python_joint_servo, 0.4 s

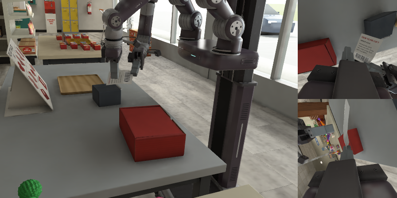R joints -23 39 23 111 -44 -55 92, 448 111 178, 38 78 -49, -16 -47 -87, 0. L joints 3 42 19 68 11 56 -30, 544 178 188, -6 -16 -98, -34 -93 17, 0. Torso joints 762. Base. Camera 720 1208 472, -28 -90 -34, -96 29 4
right.servo_j([-0.395, 0.686, 0.393, 1.935, -0.775, -0.968, 1.609])
right.gripper.move(0.000)
left.servo_j([0.052, 0.733, 0.327, 1.181, 0.196, 0.973, -0.517])
left.gripper.move(0.000)
torso.move(0.762)
base.move(0.000, 0.000, 0.000)

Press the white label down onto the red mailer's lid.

right.servo_j([-0.399, 0.688, 0.392, 1.932, -0.771, -0.964, 1.610])
left.servo_j([0.055, 0.735, 0.327, 1.179, 0.197, 0.975, -0.522])
base.move(0.010, 0.028, 0.109)
